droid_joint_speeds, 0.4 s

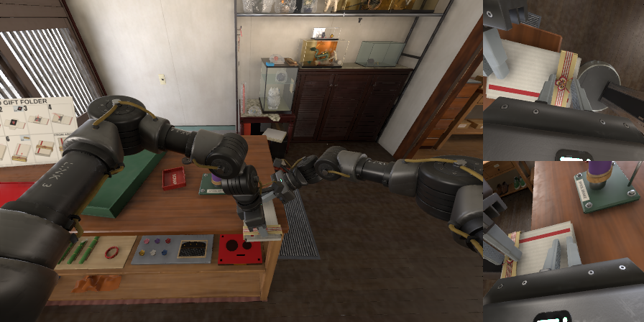R joints 87 16 -110 72 -27 39 -117, 576 25 37, -21 76 -61, 97 21 -7, 13. L joints 98 14 -105 110 -55 -2 -72, 462 3 43, 3 -34 -94, -98 -21 4, 31. Torso joints 645. Base. Camera 135 15 554, 78 13 -62, 17 -99 0

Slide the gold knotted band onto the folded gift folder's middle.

[0.00, 0.00, 0.00, 0.00, 0.00, 0.00, 0.00, 0.88, -0.01, 0.02, -0.03, -0.40, 0.02, 0.22, -0.35, 0.75, 0.000, 0.000, 0.000, 0.000]
